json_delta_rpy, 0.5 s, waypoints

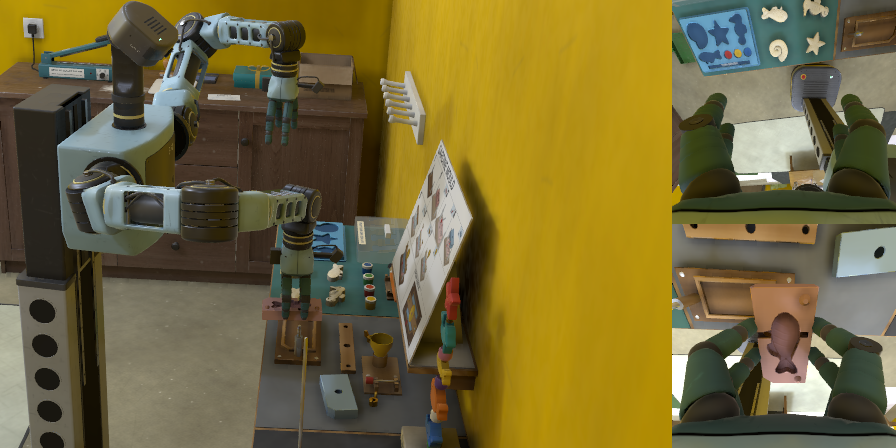R 419 -90 132, 0 -1 -100, 19 -98 1, 49, tips 19 -32 130, 19 33 131, -19 33 131, -19 -32 131. L 316 291 371, 0 0 -100, 0 -100 0, 112, tips 19 66 131, 19 -66 131, -19 -66 131, -19 66 131. Base. Camera 639 -1681 1011, -8 91 -40, 99 12 6

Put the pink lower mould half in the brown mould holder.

{"right": {"position": {"x": 2.1, "y": 61.4, "z": -5.8}, "rotation": {"roll": 0.5, "pitch": 0.0, "yaw": 60.9}, "grip": 0.31, "thumb": {"thumb_x": 0.0, "thumb_y": 26.8, "thumb_z": -7.9}, "index": {"index_x": 0.0, "index_y": -41.1, "index_z": -16.7}, "middle": {"middle_x": 0.0, "middle_y": -39.8, "middle_z": -16.3}, "ring": {"ring_x": 0.0, "ring_y": 39.8, "ring_z": -16.1}}, "left": {"position": {"x": -0.2, "y": 0.1, "z": -0.1}, "rotation": {"roll": -0.1, "pitch": 0.0, "yaw": 0.0}}}
